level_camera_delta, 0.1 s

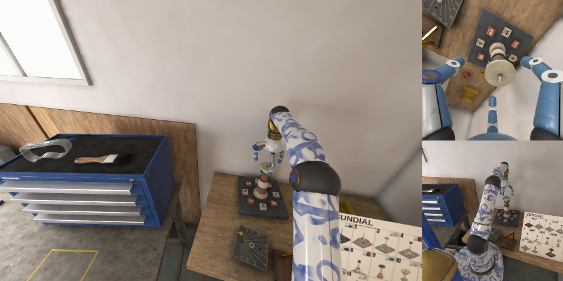R 279 482 554, 3 100 -2, 21 1 98, 110, tips 0 -63 146, 54 31 146, -55 31 147. Base. Camera 771, 0 53 85, 100 0 0

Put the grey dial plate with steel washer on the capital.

R479508446501527500501t500500500i499500500m500500500 B500500500
